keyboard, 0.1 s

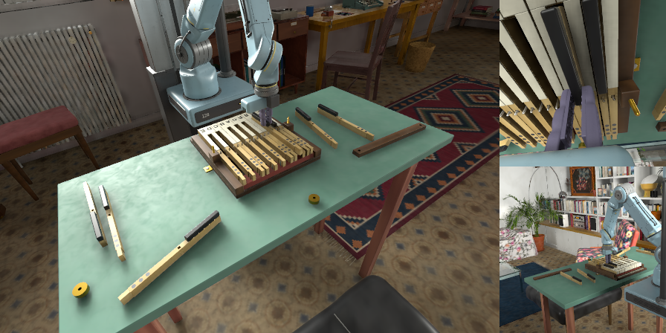R 25 402 718, 1 100 -1, 85 0 52, 10. Base. Camera 479, -5 63 78, 100 8 0

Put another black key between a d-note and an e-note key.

> f3 j1 x10
